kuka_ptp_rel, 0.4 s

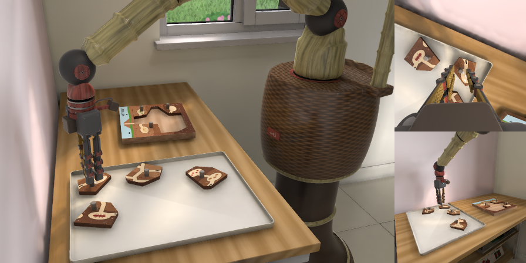R joints 0 59 16 49 0 56 -10, 825 -4 63, 1 0 -100, 17 -99 0, 31. Torso joints 249. Base. Camera 1025 872 594, -46 -77 -44, -86 51 1

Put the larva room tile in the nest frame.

PTP_REL {A1 0.13, A2 0.49, A3 0.07, A4 -0.23, A5 0.34, A6 -0.45, A7 -0.22}
